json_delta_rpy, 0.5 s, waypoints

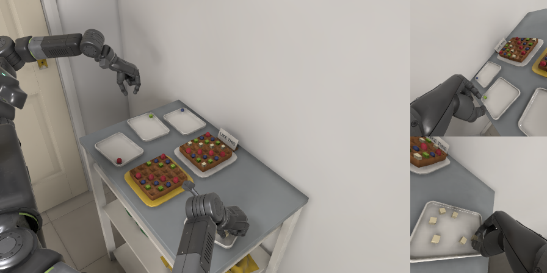R 529 -270 23, 0 0 -100, 100 4 0, 2, tips 15 35 125, 16 58 126, 6 44 71, -10 40 63, -21 39 57. L 491 338 175, 0 0 -100, -99 17 0, 9, tips 15 -30 125, 15 -64 126, 7 -44 74, -10 -40 66, -21 -39 60. Base. Camera 145 -672 827, 44 63 -63, 85 -53 6

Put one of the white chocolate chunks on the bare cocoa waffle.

{"right": {"position": {"x": -2.2, "y": 53.8, "z": 52.6}, "rotation": {"roll": 0.1, "pitch": -0.1, "yaw": 1.0}, "grip": 0.00, "thumb": {"thumb_x": 0.0, "thumb_y": 4.5, "thumb_z": -1.6}, "index": {"index_x": 0.0, "index_y": -4.3, "index_z": -1.6}, "middle": {"middle_x": 0.0, "middle_y": 0.0, "middle_z": -2.3}, "ring": {"ring_x": 0.0, "ring_y": 1.0, "ring_z": -1.4}, "little": {"little_x": 0.0, "little_y": 1.0, "little_z": -1.6}}, "left": {"position": {"x": -0.5, "y": -0.6, "z": 0.1}, "thumb": {"thumb_x": -0.1, "thumb_y": 0.2, "thumb_z": 0.0}, "index": {"index_x": -0.1, "index_y": 0.1, "index_z": 0.0}, "middle": {"middle_x": -0.1, "middle_y": -0.1, "middle_z": -0.5}, "ring": {"ring_x": -0.1, "ring_y": 0.0, "ring_z": -0.1}, "little": {"little_x": 0.3, "little_y": 0.0, "little_z": 0.2}}, "base": {"forward": -0.1, "left": -0.1, "turn_left": 0.0}}
